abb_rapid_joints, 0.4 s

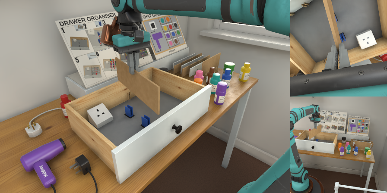R joints -22 -16 109 0 87 6, 460 159 237, 0 0 -100, -27 96 0, 5. Base. Camera -120 281 500, 82 -22 -53, -29 -96 -4
MoveAbsJ [-21.7,-16.2,109.1,0.1,87.0,6.1], vmax, fine, tool0;
g_MoveTo 5.4;
Set_base [0.0,0.0,0.0];

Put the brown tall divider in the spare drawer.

MoveAbsJ [-21.5,-16.1,114.1,0.1,81.9,-0.1], vmax, fine, tool0;
g_MoveTo 0.0;
